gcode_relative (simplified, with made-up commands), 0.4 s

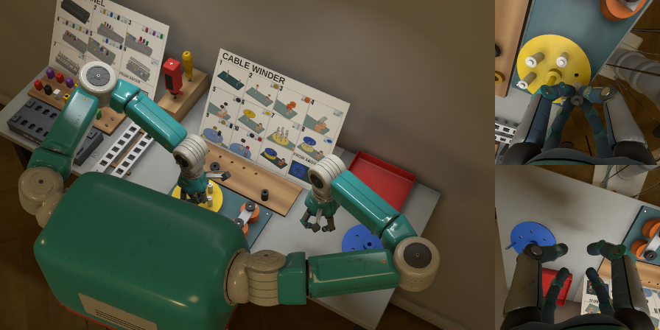R 332 -319 185, -1 -1 -100, 62 79 -1, 39, tips 0 -26 123, 26 0 123, 0 26 123, -26 0 123. L 316 30 107, -1 0 -100, -39 -92 0, 11, tips 0 12 123, 13 0 122, 0 -12 122, -12 0 122. Base. Camera -544 -460 1675, 53 21 -82, 37 -93 1

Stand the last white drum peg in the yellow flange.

T1 G91 G1 X0.0 Y0.0 Z0.0 A0.0 B0.0 C0.0 S39.3
T2 G91 G1 X-0.7 Y0.5 Z-24.0 A0.0 B-0.1 C0.2 S0.0
